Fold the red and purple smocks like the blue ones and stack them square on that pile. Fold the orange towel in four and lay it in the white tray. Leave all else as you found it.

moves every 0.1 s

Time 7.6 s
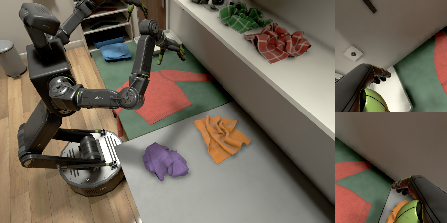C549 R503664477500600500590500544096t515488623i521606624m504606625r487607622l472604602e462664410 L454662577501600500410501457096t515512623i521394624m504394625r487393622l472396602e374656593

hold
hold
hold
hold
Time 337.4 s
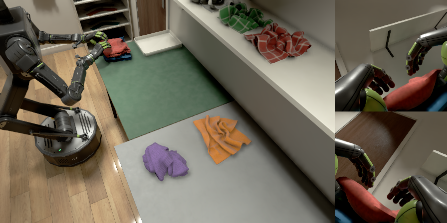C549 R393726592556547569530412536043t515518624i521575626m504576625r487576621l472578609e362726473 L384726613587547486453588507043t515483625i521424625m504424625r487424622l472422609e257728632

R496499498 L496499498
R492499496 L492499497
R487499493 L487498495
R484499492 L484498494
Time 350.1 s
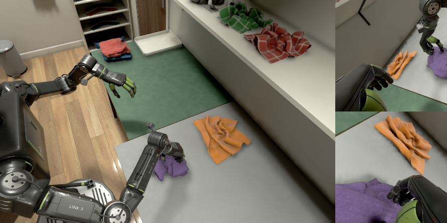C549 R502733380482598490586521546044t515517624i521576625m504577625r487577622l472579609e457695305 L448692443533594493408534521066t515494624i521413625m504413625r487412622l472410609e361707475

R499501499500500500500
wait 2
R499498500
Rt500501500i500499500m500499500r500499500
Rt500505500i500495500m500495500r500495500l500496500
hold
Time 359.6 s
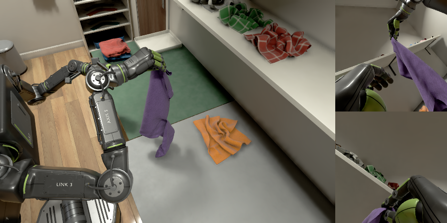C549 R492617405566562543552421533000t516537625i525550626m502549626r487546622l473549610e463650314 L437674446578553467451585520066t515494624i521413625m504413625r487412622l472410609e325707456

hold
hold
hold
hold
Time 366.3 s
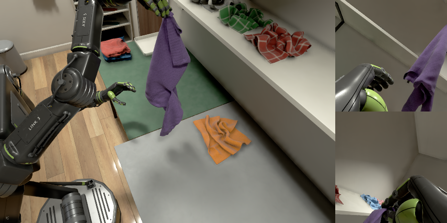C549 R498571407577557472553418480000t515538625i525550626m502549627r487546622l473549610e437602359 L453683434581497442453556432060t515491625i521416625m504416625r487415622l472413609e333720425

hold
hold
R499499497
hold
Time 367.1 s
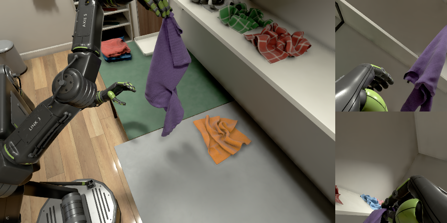C549 R498571407577557472553418480000t515538625i525550626m502549627r487546622l473549610e437602359 L453683434581497442453556432060t515491625i521416625m504416625r487415622l472413609e333719425

hold
hold
hold
hold
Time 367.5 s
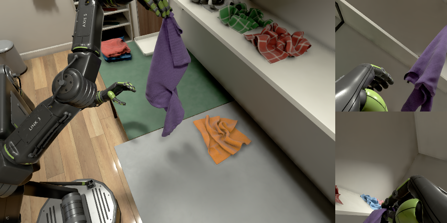C549 R498571407577557472553418480000t515538625i525550626m502549627r487546622l473549610e437602359 L453683434581497442453556432060t515491625i521416625m504416625r487415622l472413609e333719425

hold
hold
hold
hold
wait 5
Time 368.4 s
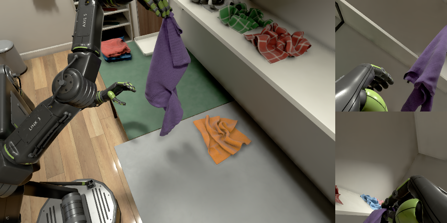C549 R498571407577557472553418480000t515538625i525550626m502549627r487546622l473549610e437602359 L453683434581497442453556432060t515491625i521416625m504416625r487415622l472413609e333719425

L501499497497501500500t500496500i500505500m500505500r500505500l500505500
L503499495494502500500
L505500492491504500500t500496500
L507500490488505500500t500494500i500503500
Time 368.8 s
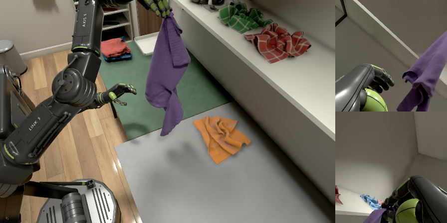C549 R498571407577557472553418480000t515538625i525550626m502549627r487546622l473549610e437602359 L455683431579491439450548428051t515487625i521420625m504421625r487420622l472418609e335720424

L509500490487505500500t500498500i500501500
L509499490487505500500
L509499490487505500500i500499500
L509499490487504500500t500501500
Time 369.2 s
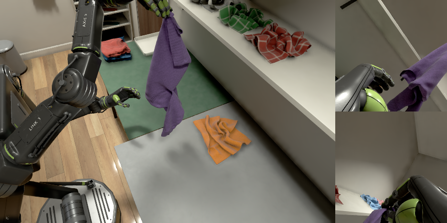C549 R498571407577557472553418480000t515538625i525550626m502549627r487546622l473549610e437602359 L459683427574478436444533424049t515485625i521421625m504421625r487420622l472418609e339720420

L509499490487504500500
L510499489487505500500
L511499489487505500500
L511498489487505500500
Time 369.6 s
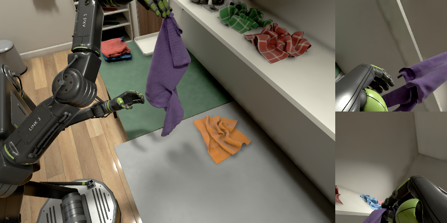C549 R498571407577557472553418480000t515538625i525550626m502549627r487546622l473549610e437602359 L464682423569465437439517423050t515486625i521421625m504421625r487420622l472418609e344720416

L511498489488505500500
L511497489488505500500e510499500
L511495489487505501500e510499504
L512494489487505501500e512498503
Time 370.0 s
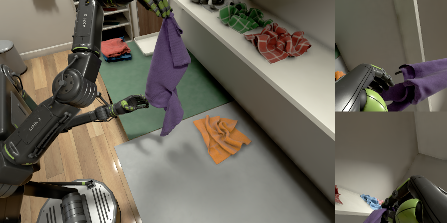C549 R498571407577557472553418480000t515538625i525550626m502549627r487546622l473549610e437602359 L469681419564453440433502426050t515486625i521421625m504421625r487420622l472418609e349720415

L513492488487505500500e514498501
L513490488487504500500e515497500
L512491490489504500500
L511491491491504500500
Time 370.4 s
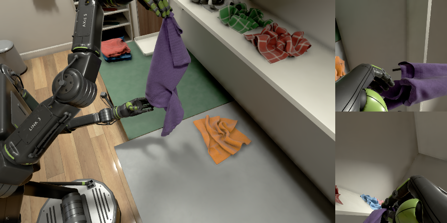C549 R498571407577557472553418480000t515538625i525550626m502549627r487546622l473549610e437602359 L475677415560442445428489432050t515486625i521421625m504421625r487420622l472418609e355719414

L508493492493503501500
L505495495495502501500
L501497498497501500500
hold
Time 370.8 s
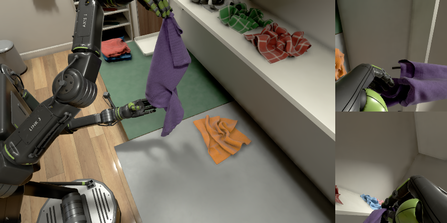C549 R498571407577557472553418480000t515538625i525550626m502549627r487546622l473549610e437602359 L477675413559438448426484435050t515486625i521421625m504421625r487420622l472418609e357718413

L499499499
hold
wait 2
L501495498e503499505
L502491497e505499506
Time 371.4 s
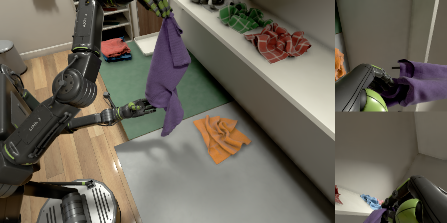C549 R498571406577557472553418480000t515538625i525550626m502549627r487546622l473549610e437602359 L477674413559438448426484435050t515486625i521421625m504421625r487420622l472418609e358718414

L504487495e508498504
L505484494
L506482493
L506482493
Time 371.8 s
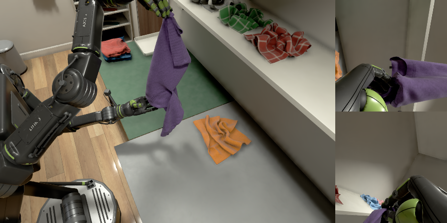C549 R498571407577557472553418480000t515538625i525550626m502549627r487546622l473549610e437602359 L480667410559438448426484435050t515486625i521421625m504421625r487420622l472418609e361717415

L505484493
L504486494
L503489496
L501492497
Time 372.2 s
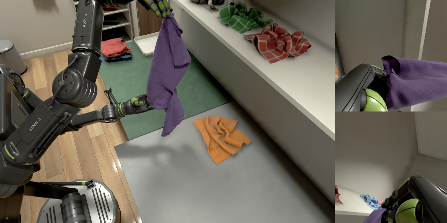C549 R498571407577557472553418480000t515538625i525550626m502549627r487546622l473549610e437602359 L482662409559438448426484435050t515486625i521421625m504421625r487420622l472418609e365715416

L500496498
hold
hold
hold
hold
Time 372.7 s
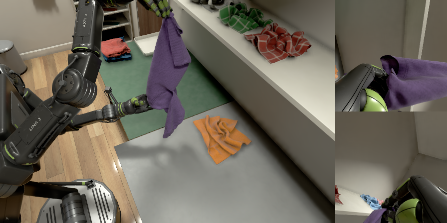C549 R498571407577557472553418480000t515538625i525550626m502549627r487546622l473549610e437602359 L482662408559438448426484435050t515486625i521421625m504421625r487420622l472418609e366715416

hold
hold
hold
hold
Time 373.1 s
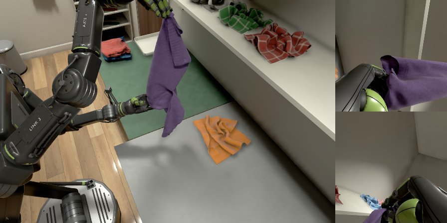C549 R498571406577557472553418480000t515538625i525550626m502549627r487546622l473549610e437602359 L482662408559438448426484435050t515486625i521421625m504421625r487420622l472418609e366715416

Lt500495500i500505500m500505500r500505500l500505500
hold
Lt500495500i500505500m500505500r500505500l500505500
Lt500496500i500505500m500505500r500505500l500505500
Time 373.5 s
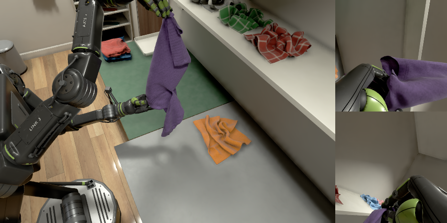C549 R498571407577557472553418480000t515538625i525550626m502549627r487546622l473549610e437602359 L482662408559438448426484435039t515481625i521426626m504426625r487425622l472424609e366715416

Lt500496500i500506500m500505500r500505500l500505500
Lt500495500i500505500m500505500r500505500l500505500
Lt500495500i500506500m500505500r500505500l500505500
Lt500495500i500506500m500505500r500505500l500505500
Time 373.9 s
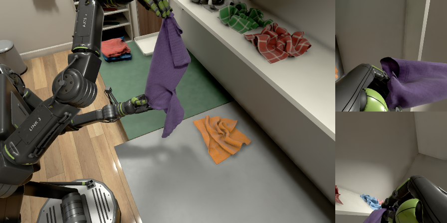C549 R498571407577557472553418480000t515538625i525550626m502549627r487546622l473549610e437602359 L482662408559438448426484435027t515475625i521433626m504433625r487432622l472431609e366715416

Lt500495500i500506500m500505500r500505500l500505500
Lt500495500i500506500m500505500r500505500l501505500
Lt499495500i500506500m500505500r500505500l501505500
Lt499495500i500506500m500505500r500505500l500505500
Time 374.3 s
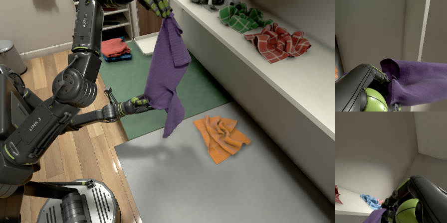C549 R498571407577557472553418480000t515538625i525550626m502549627r487546622l473549610e437602359 L482662408559438448426484435014t515469625i521441626m504439626r487438622l473437609e366715416

Lt500494500i500506500m500506500r500505500l500505500
Lt500494500i500506500m500506500r500505500l500505500
Lt500494500i500507500m500506500r500505500l500505500
Lt500494500i500507499m500506500r500505500l500505500
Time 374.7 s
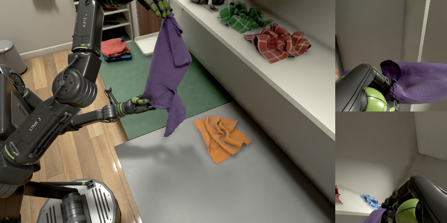C549 R498571407577557472553418480000t515538625i525550626m502549627r487546622l473549610e437602359 L482662408559438448426484435001t515463625i521447626m504446626r487444622l472443609e366715416

Lt500494499i500507498m500506499r500505500l500505500
Lt500491499m500506499r500506500l500505500
Lt500493498i499504498m500501499r500506500l500505500
Lt502484494i499509496m501503498
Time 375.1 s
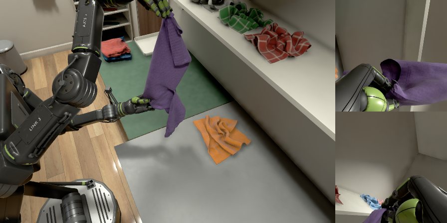C549 R498571407577557472553418480000t515538625i525550626m502549627r487546622l473549610e437602359 L482662408559438448426484435000t514462626i521448626m504449626r487451622l472449609e366715416

Lt503475489i498515494m501506496
Lt504470487i498518493m501508496
hold
hold
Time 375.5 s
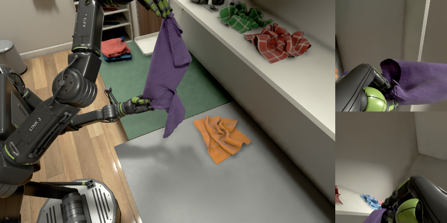C549 R498571407577557472553418480000t515538625i525550626m502549627r487546622l473549610e437602359 L482662408559438448426484435000t513462625i520449626m504449626r487453622l472451609e366715416

hold
hold
hold
hold
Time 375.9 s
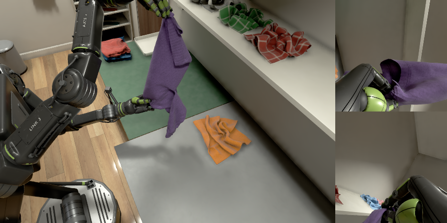C549 R498571407577557472553418480000t515538625i525550626m502549627r487546622l473549610e437602359 L482662408559438448426484435000t513462625i520448626m504449626r487453622l472451609e366715416

hold
hold
hold
hold
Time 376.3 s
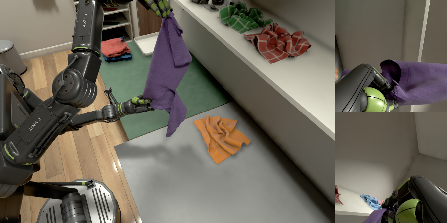C549 R498571407577557472553418480000t515538625i525550626m502549627r487546622l473549610e437602359 L482662408559438448426484435000t513462625i520448626m504449626r487453622l472451609e366715416

hold
hold
hold
hold
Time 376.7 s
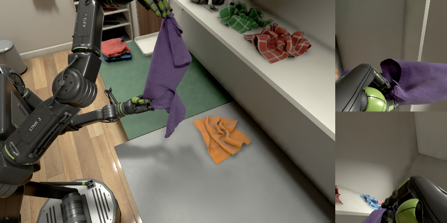C549 R498571407577557472553418480000t515538625i525550626m502549627r487546622l473549610e437602359 L482662408559438448426484435000t513462625i520448626m504449626r487453622l472451609e366715416

hold
hold
hold
hold
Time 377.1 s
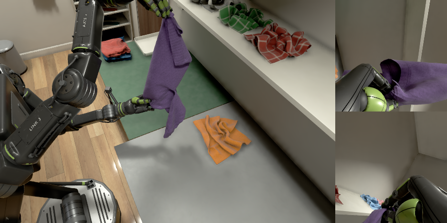C549 R498571407577557472553418480000t515538625i525550626m502549627r487546622l473549610e437602359 L482662408559438448426484435000t513462625i520448626m504449626r487453622l472451609e366715416

hold
hold
hold
hold
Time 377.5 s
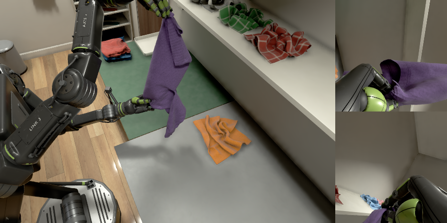C549 R498571407577557472553418480000t515538625i525550626m502549627r487546622l473549610e437602359 L482662408559438448426484435000t513462625i520448626m504449626r487453622l472451609e366715416

hold
hold
R501501493500499501500e506499490 L498497501503499500500
R504504486500498501500e514499480 L497494503507499500500
R508506478500496501500e523506473 L497492504510499500500
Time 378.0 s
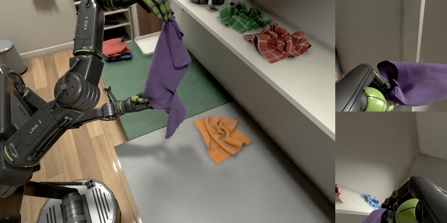C549 R500572403578557474554418482000t515538625i525550626m502549627r487546622l473549610e440602354 L482660409560442445427489433000t513462625i520448626m504449626r487453622l472451609e366715419

R511509473500495501500e527511468 L497491506513498500500e502494536
R511510472501495501500 L497490507514498500500
R510511473501495501500 L496489507514498500500
R509512475500496501500 L495489507514498500500
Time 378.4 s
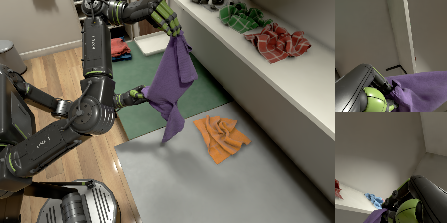C549 R505578391579558480557419486000t515538625i525550626m502549627r487546622l473549610e451607339 L481657412562455436429503430000t513462625i520448626m504450626r487453622l472451609e366712435

R509512476500496502500 L495488508515498500500e503481544
R508513478501495502500 L496487508514498500500e503477544
R507514479501495501500 L496488507514498500500e503476539
R507515481500495501500 L496487507514498500500e502475535
